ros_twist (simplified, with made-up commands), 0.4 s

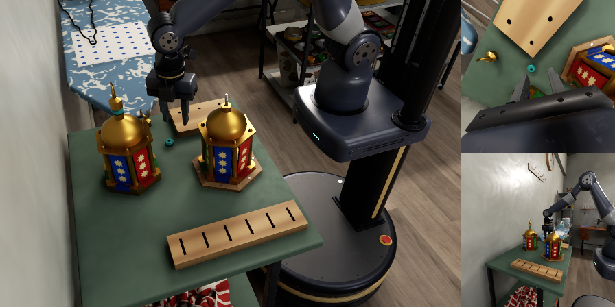R 536 -14 89, 0 0 -100, -86 52 0, 40. Base. Camera 671 752 683, -25 -68 -68, -94 34 0

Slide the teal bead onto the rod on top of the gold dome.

twist: {linear: {x: 0.053, y: -0.012, z: -0.115}, angular: {x: 0.00, y: 0.00, z: 0.10}}
gripper: {position: 0.040}
cmd_vel: {linear: {x: 0.000, y: 0.000}, angular: {z: 0.000}}
